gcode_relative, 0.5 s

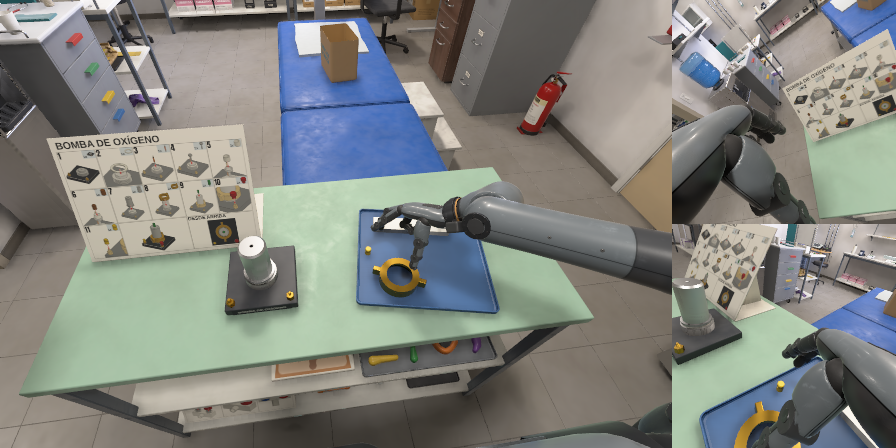R 513 -195 118, -16 42 -89, 90 43 3, 96, tips 17 -13 122, 29 106 123, 6 106 124, -13 40 67. L 358 422 456, -1 0 -100, -95 -30 1, 96, tips 17 13 122, 29 -106 123, 6 -107 125, -18 -107 121. Base. Head -8 50. Camera 126 -10 679, 63 -9 -77, -14 -99 0

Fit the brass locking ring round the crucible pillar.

T1 G91 G1 X-4.4 Y-68.2 Z-36.8 A4.3 B3.6 C-4.6 S95.7
